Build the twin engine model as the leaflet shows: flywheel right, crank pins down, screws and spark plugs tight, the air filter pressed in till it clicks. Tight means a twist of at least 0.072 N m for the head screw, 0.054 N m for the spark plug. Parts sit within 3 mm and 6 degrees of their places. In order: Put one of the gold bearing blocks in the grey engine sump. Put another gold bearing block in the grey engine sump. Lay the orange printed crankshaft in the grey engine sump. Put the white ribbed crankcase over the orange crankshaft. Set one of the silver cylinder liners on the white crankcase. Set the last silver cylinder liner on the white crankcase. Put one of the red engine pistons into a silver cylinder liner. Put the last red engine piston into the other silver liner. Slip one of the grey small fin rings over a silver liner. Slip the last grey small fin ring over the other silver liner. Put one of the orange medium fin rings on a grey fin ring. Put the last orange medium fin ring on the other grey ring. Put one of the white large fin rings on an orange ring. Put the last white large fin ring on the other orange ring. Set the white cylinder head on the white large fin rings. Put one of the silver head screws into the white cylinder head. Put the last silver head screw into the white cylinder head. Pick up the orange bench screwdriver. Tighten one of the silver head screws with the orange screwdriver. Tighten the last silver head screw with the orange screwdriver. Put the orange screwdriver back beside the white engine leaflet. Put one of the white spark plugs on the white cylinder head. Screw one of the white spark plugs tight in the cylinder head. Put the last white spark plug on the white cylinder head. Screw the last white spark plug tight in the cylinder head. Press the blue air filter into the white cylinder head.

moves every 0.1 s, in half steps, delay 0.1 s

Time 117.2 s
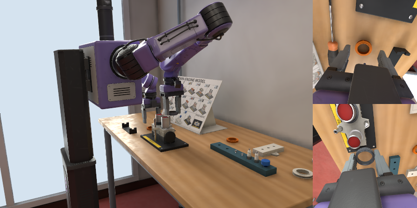C511 R511568534501600499590499543047e547476468 L489594593500600500410500457072e437509651

R466524522
R488524511
R498514504
hold
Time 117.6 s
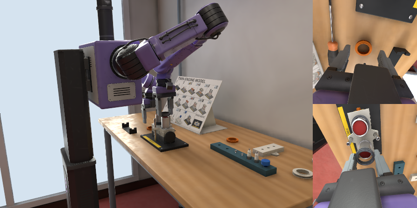C511 R506572536500600500590500543047e547477475 L489594592500600500410500457072e437509651

hold
hold
hold
R500502500
R500508500
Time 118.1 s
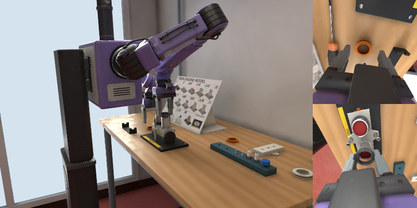C511 R506572536500600500590500543047e547477475 L489594592500600500410500457072e437509651

R500512500
R500514500
R502512499
R500512500
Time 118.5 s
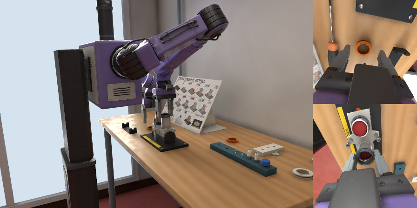C511 R506574536500600500590500543047e547478476 L489594592500600500410500457072e437509651

R500514500
R500514500
R500514500
R500512500
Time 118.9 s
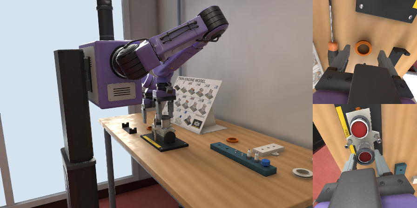C511 R506576536500600500590500543047e547479477 L489594592500600500410500457072e437509651

R500512500e505514501
R500512500e505514501
R500514500
R500514500
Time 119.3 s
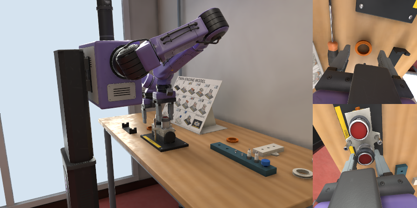C511 R506578537500600500590500543047e548481477 L489594592500600500410500457072e437509651

R500514500
R500512500
R500512500
R499512498
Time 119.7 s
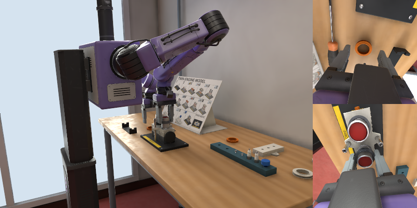C511 R506581537500600500590500543047e548482478 L489594592500600500410500457072e437509651

R499512498
R500514500
R500514500
R500514500
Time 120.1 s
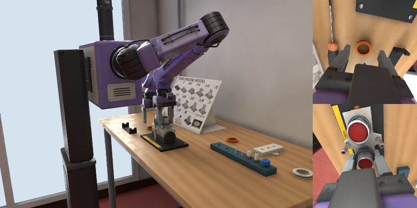C511 R506583536500600500590500543047e549483479 L489594592500600500410500457072e437509651

R500512500
R500512500
R500510500
hold
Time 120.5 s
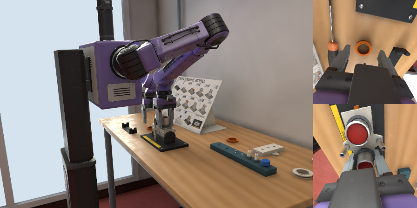C511 R506585536500600500590500543047e549484480 L489594592500600500410500457072e437509651

hold
R500500500
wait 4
R500500500500500500513
hold
